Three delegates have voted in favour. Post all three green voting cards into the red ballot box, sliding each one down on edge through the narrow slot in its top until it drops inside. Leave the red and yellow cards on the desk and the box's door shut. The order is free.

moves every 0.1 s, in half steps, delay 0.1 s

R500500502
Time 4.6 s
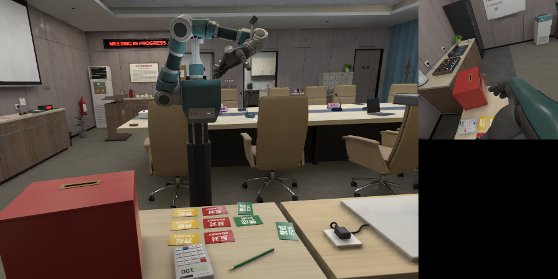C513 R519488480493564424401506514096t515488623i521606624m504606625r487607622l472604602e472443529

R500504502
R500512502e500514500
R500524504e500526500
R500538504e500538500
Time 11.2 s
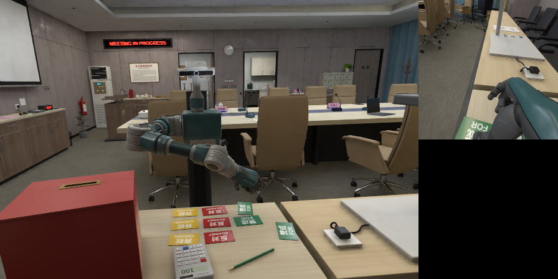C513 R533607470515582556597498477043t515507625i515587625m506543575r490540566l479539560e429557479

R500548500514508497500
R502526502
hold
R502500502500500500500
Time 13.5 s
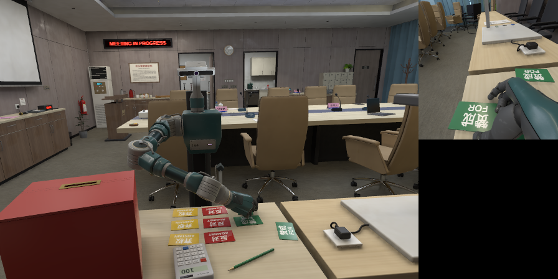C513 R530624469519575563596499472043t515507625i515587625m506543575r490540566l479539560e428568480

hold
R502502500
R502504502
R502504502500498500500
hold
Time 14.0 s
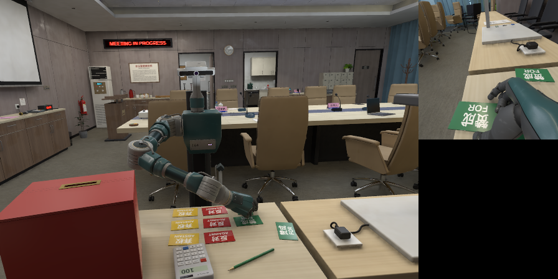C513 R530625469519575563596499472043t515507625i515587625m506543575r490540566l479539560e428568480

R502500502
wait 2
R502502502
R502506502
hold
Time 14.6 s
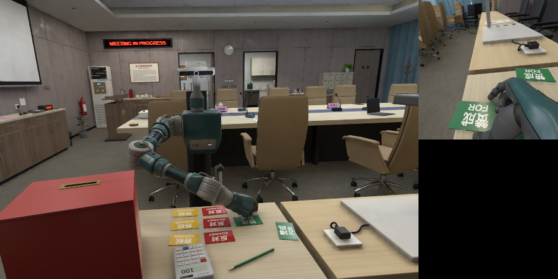C513 R530625468519575563596499472043t516507625i515587625m506543575r490540566l479539560e429569480

hold
Rt498500499
Rt497500499
Rt498502500i500497500
Rt498508500i500492500
Rt499513500i500488500
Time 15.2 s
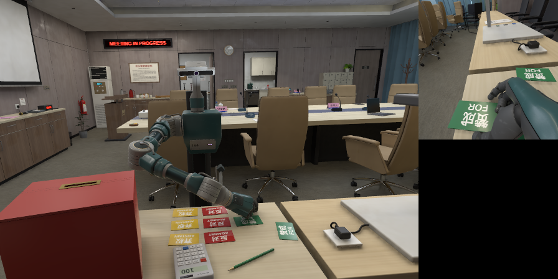C513 R530625468519575563596499472043t517507624i515585625m506543575r490540566l479539560e429569480

Rt498512500i499488500
Rt498510500i500490500
Rt498508500i500495500
Rt498502500i500496499
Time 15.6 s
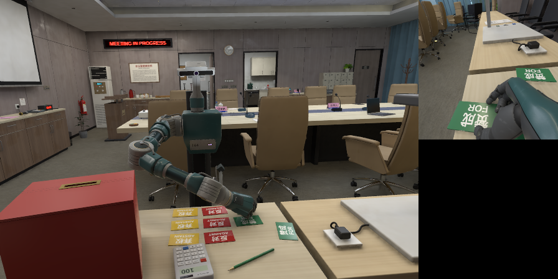C513 R530625469519575563596499472027t517517625i515574626m506543575r490540566l479539560e429569480

Rt499512498i501486497m500500497r500500498l500500498
Rt500522495i503476493r500500497
Rt500526494i503473492m500500497l501500497
Rm500500497r500500497
Rm500500497r500500497l501501497
Rm500500497r500500497
Rm500500497r500500497l500500498
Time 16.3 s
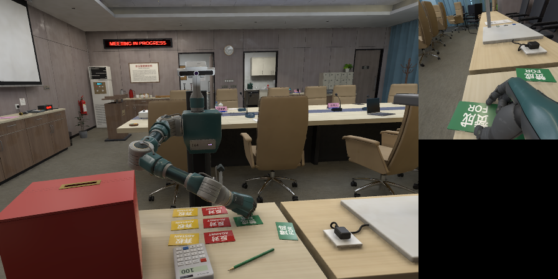C513 R530625469519575563596499473027t517516625i515573625m506544568r491540561l479540555e429569480

Rm500500497r500500497l500500498
R500502502
R500492502m500500497r500501498l500501498
R498476500
R498452500498500500500t500523495i503477494m500501498r499501498
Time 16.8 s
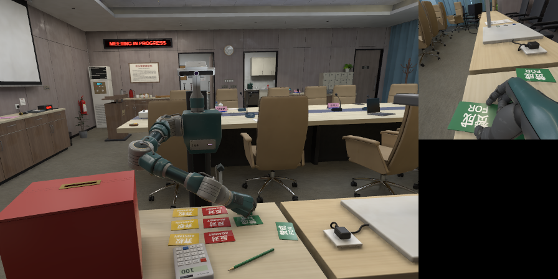C513 R530623468519575563596499472027t516516625i515573625m506544564r491540558l479541552e428568480

R494432498494500498500t500514497i502485496m500501498l500501499
R487414491488498495500t500511498i502488498r499501499
R477400482484498493500m500501499
R466388473479496490500r500502499
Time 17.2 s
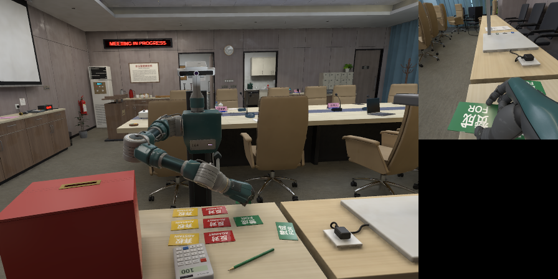C513 R526604465522580556596493474028t516516625i515573626m506545562r490541556l478542551e423558480

R454384467475496490500t500514498i501486497
R443388460471494490500t500511498i501489497
R435394455469494490500
R427400453467494488500
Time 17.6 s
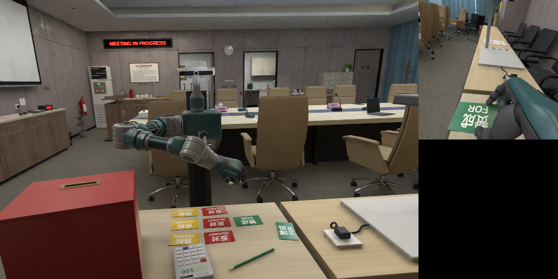C513 R516585457525587542596482479029t516515624i515573625m506545562r490543556l478542551e412547484

R423406450465494487500t500514498i502486497
R417412450463494489500t500517497i502483496
R416416448459494491500t501520496i502481495
R411422449458494493500t501523495i502478494
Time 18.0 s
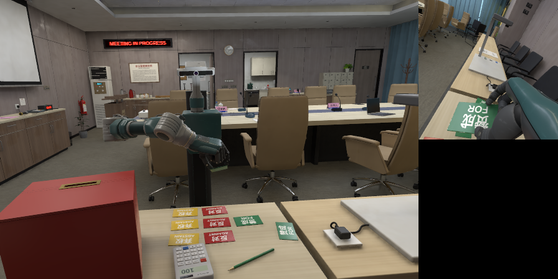C513 R499567446531593518595470489029t516515624i515573625m506545562r490543556l478542551e402542489

R408428449456494493500t501526494i503476493
R403432451456494495500t502527494i504474493
R399436450456496495500
R399440452456496497500
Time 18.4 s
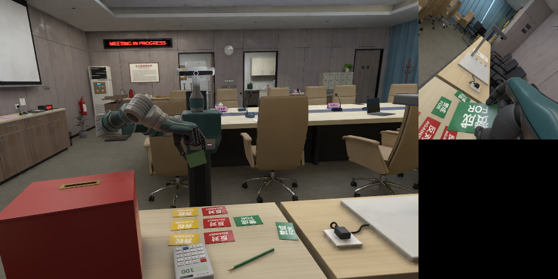C513 R479553434535593491594465503028t516515624i516572626m506545562r490543556l478542551e393540495

R395446452456496499500t501524495i502478493
R393448454458496501500t500515498i501486497
R391452454458496501500t500512498i500489497
R389456456460498501500t500513498i501488497
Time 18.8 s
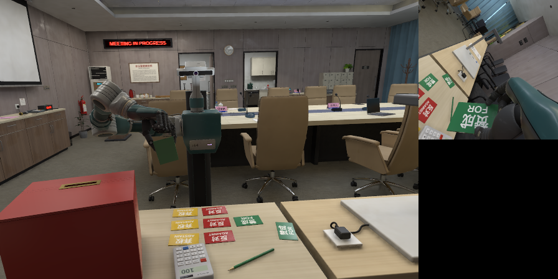C513 R454541422536585461593468518029t516515624i515572625m506545562r490543556l478542551e387540500

R387460458462498503500t500512499i501489498
R385464461464500503500
R382468463466500505500t500515498i501486497
R380476465467500506500t500512498i501488497
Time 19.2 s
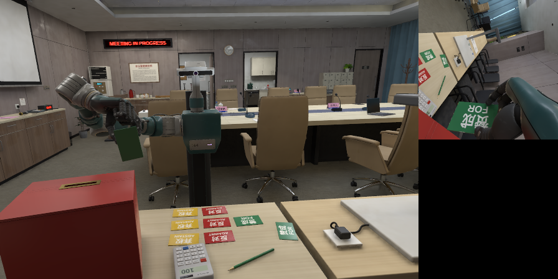C513 R432534414535575444594474524028t516515625i515572626m506545562r490543556l478542551e384539502

R384484469471500506500t500513498
R395496476478500504500t500516497i502485496
R413508482484500503500t501519497i503483496
R439522489490500503500t501522496i503480495
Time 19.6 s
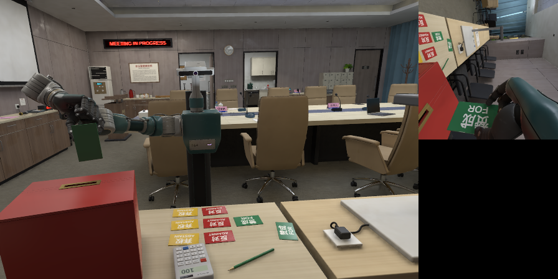C513 R410533408534566433594481529029t516515625i516572625m506545562r490543556l478542551e386538501

R462530495t501525495i502477494
R482522501498502502500t501527494i502475492
Rt501523495i502478494
Rt500515498i502486497
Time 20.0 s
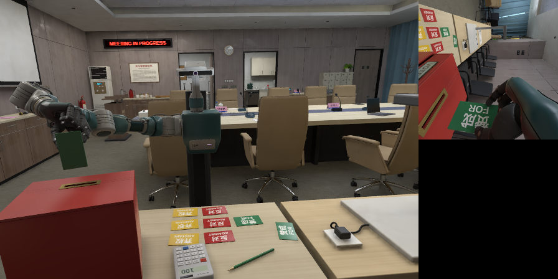C513 R404538407533564431594482529028t516515625i515572625m506545562r490543556l478542551e385539502

Rt500511498i501489497
hold
R504498502
R506504504t501513498i502488498
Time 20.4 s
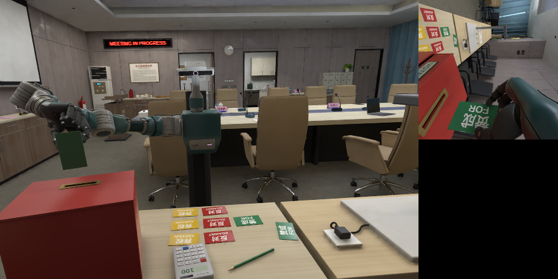C513 R404537407533564431594483528029t515515624i515572625m506545562r490543556l478542551e385539501

R510516507500500502500t501516498i502486497
R511526509500500504500t501519497i503483496
R512530507t501522496i502480495
R510532505498500502500t502524495i503477494
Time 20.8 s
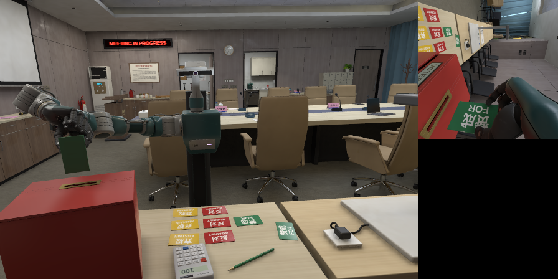C513 R406543407531565431595485528028t515515624i515572625m506545562r490543556l478542551e382542503

R508532505498498502500t502527494i503475492
R504528506t501524495i502478493
R504524504500500502500t500515498i501486497
R502524502t500512499i501490498
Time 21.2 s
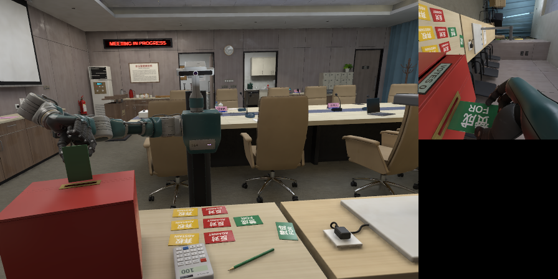C513 R407549408531565430595486529028t515515625i515572625m506545562r490543556l478542551e380546505

R502526502t500512498
R502532504
R504538504
R504538504
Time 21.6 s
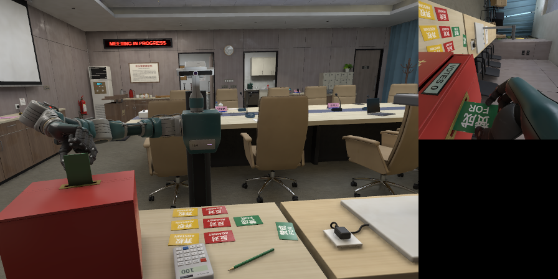C513 R407555408531565430595486529028t515515624i516572625m506545562r490543556l478542551e378549507

R502534502t501513498i501488497
R502524502t501516497i501485496
R502516502t501519497i502483496
Rt501522496i502480495
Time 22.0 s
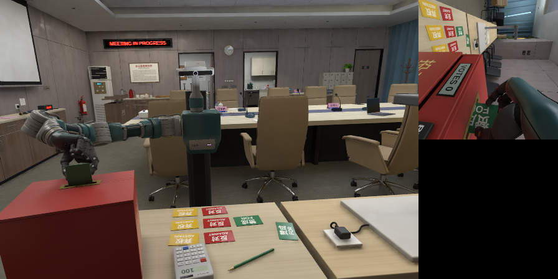C513 R407560408531565430595486529028t515515624i515572625m506545562r490543556l478542551e377552508

Rt502524495i503477493
Rt501522496i502479494
Rt500513498i501487497
Rt500511499i500489498
Ri501489498
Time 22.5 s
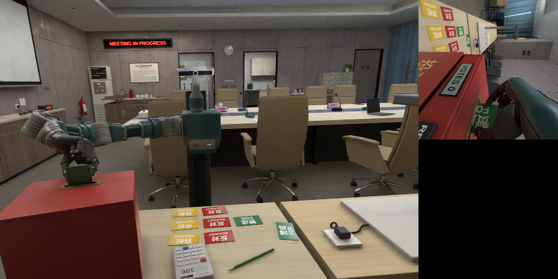C513 R406561408531565430595486529028t515515625i515572625m506545562r490543556l478542551e377552508

R504500504
R504498504e500492500
R504498504e500494500
hold
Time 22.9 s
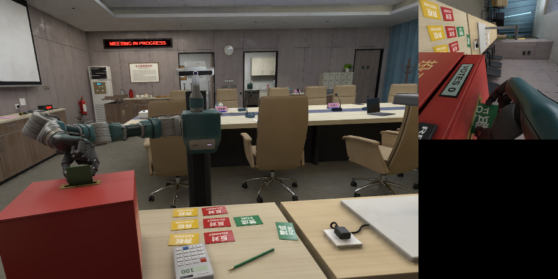C513 R407561408531565430595486529028t515515625i515572626m506545562r490543556l478542551e376551508

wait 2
Rt501510498i501492498m500499501r500500501
Rt500503499i500500499m500499505r500500503l500499501
Rt500495500i500510500m500498510r500498508l501498506
Rt500492500i500513500m500500508r500499506l501498505
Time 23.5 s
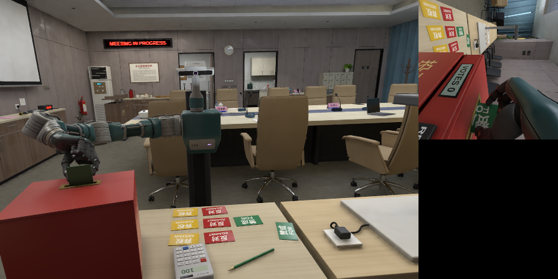C513 R407561408531565430595486529028t515516624i515574625m506544567r490542559l478540553e376552508

Rt500491500i500513500m500500506l500499503
Ri500506500m500500503r500500502l500500502
Rt500498500r500500502l500500502
hold
